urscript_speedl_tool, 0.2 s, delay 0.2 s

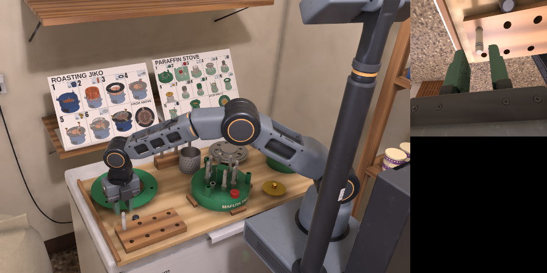R -202 796 902, 0 100 0, 86 0 51, 28. Base. Camera 925, 3 52 86, 100 -5 0

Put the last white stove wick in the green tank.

speedl(in_tool([0.001, 0.005, 0.047, 0.00, 0.00, 0.00]), a=5)
rq_move(178)
set_base([0.000, 0.000, 0.00])
